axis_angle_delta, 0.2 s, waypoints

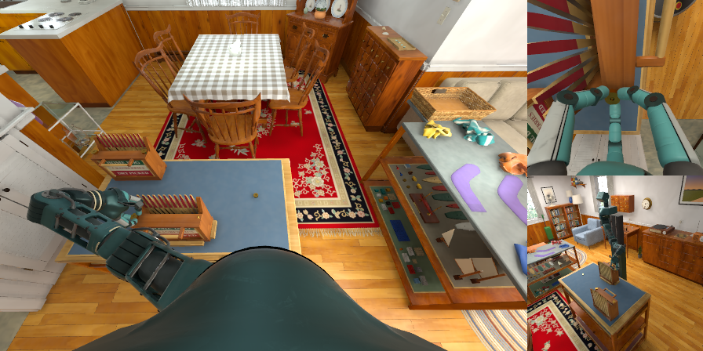R 370 476 1064, 6 0 -100, -84 53 -5, 17, tips 0 -19 151, 11 6 152, -16 9 152. Base. Camera 103 0 1692, 59 1 -81, 1 -100 0

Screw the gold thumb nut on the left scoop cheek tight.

position: 0.1 0.1 0.0; rotation: 0.07 0.00 -1.00 14.0; gripper: 0.2; thumb: 0.0 2.2 -1.2; index: -2.5 -1.5 -1.9; middle: 2.8 -1.7 -2.0
base: 0.0 0.0 0.0
